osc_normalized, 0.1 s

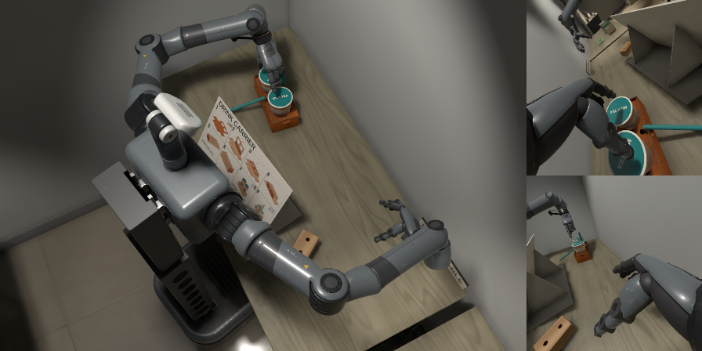R 451 -420 218, -41 59 -70, 83 56 -1, 96, tips 17 -13 122, 29 104 124, 6 107 125, -18 107 121. L 539 220 195, -2 -3 -100, 16 99 -3, 68, tips 17 11 122, 29 -103 125, 6 -44 75, -13 -40 67. Base. Camera -148 -685 1792, 24 35 -90, 77 -64 -4

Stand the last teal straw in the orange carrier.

[0.000, 0.000, 0.000, 0.000, 0.000, 0.000, -1.00, 0.000, 0.000, 0.000, 0.000, 0.000, 0.000, 0.000, 0.000, 0.000, 0.000, 0.000, 0.000, -0.044, 0.039, 0.018, -0.028, -0.041, 0.000, 0.00, 0.000, -0.022, -0.004, 0.000, 0.027, -0.005, 0.000, 0.000, 0.000, 0.000, 0.000, 0.000, 0.000, 0.000, 0.000]
